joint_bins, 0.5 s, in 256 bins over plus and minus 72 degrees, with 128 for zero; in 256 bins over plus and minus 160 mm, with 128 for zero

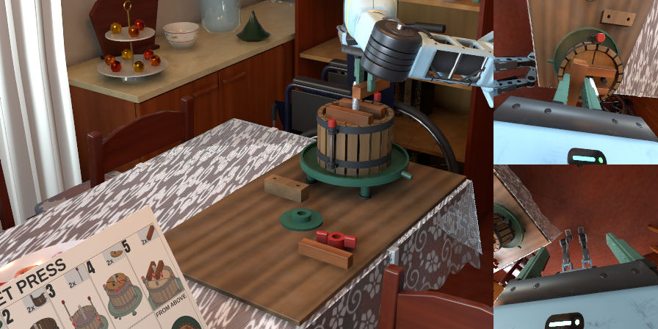R joints 151 28 -90 99 -57 101 -105, 420 -100 417, 0 0 -100, 0 -100 0, 110. L joints -11 106 52 120 108 -95 141, 393 382 284, -1 0 -100, 99 15 -1, 23. Torso joints 406. Base. Camera -861 1655 906, 73 -54 -42, -60 -80 -3

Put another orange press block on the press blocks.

128 128 128 128 128 128 128 255 123 130 125 129 125 136 137 30 128 128 128 128
